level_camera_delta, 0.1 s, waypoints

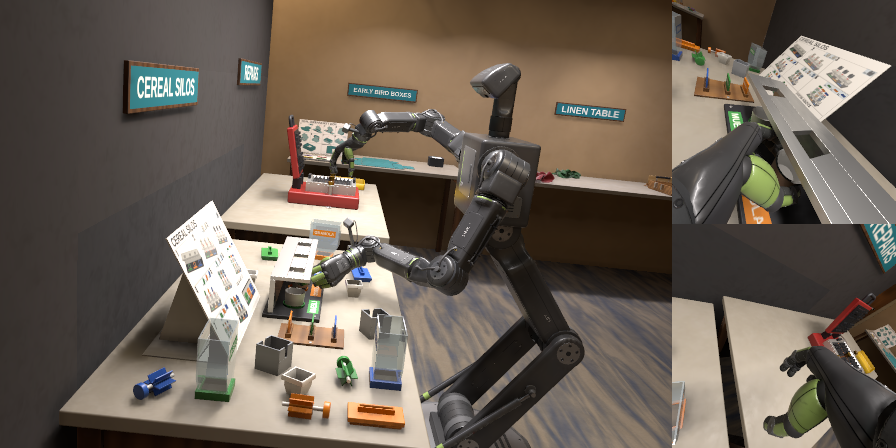R 55 312 2240, 1 100 0, -69 1 72, 68, tips 15 5 125, 24 88 126, 6 88 125, -10 40 66, -22 39 60. L -41 553 1700, -86 49 17, 19 -1 98, 46, tips 14 -15 124, 24 -77 125, 6 -75 125, -10 -43 56, -22 -41 51. Base. Camera 605, 2 22 97, 99 -10 0

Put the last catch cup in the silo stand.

R501500499500500500501t500500500i500501500r500500500l500500500 L495507501499500500486t500484497i499508499m500508498r500501500l500500500 B500500500
